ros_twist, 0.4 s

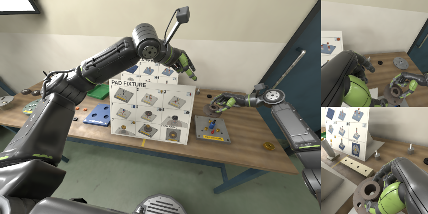R 564 -200 1031, -27 69 -67, 93 36 0, 23, tips 13 21 124, 16 72 125, 7 45 62, -10 42 56, -22 42 51. L 523 -46 1235, 0 -73 -69, -100 -1 0, 40, tips 15 -9 124, 15 -85 125, 6 -43 74, -10 -40 66, -22 -39 59. Base. Head 10 44. Camera 106 13 1430, 71 13 -69, 17 -98 0

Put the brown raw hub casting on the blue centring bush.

right_twist: {linear: {x: -0.094, y: -0.027, z: 0.003}, angular: {x: -0.02, y: 0.00, z: 0.60}}
right_gripper: {position: 0.008}
right_thumb: {thumb_x: 0.005, thumb_y: 0.003, thumb_z: 0.000}
right_index: {index_x: 0.000, index_y: 0.000, index_z: 0.000}
right_middle: {middle_x: 0.000, middle_y: 0.000, middle_z: 0.000}
right_ring: {ring_x: 0.000, ring_y: 0.000, ring_z: 0.000}
right_little: {little_x: 0.000, little_y: 0.000, little_z: 0.000}
left_twist: {linear: {x: 0.000, y: 0.000, z: 0.000}, angular: {x: 0.00, y: 0.00, z: 0.00}}
left_gripper: {position: 0.040}
left_thumb: {thumb_x: 0.000, thumb_y: 0.000, thumb_z: 0.000}
left_index: {index_x: 0.000, index_y: 0.000, index_z: 0.000}
left_middle: {middle_x: 0.000, middle_y: 0.000, middle_z: 0.000}
left_ring: {ring_x: 0.000, ring_y: 0.000, ring_z: 0.000}
left_little: {little_x: 0.000, little_y: 0.000, little_z: 0.000}
cmd_vel: {linear: {x: 0.000, y: 0.000}, angular: {z: 0.000}}
head: {pan: 0.00, tilt: 0.00}
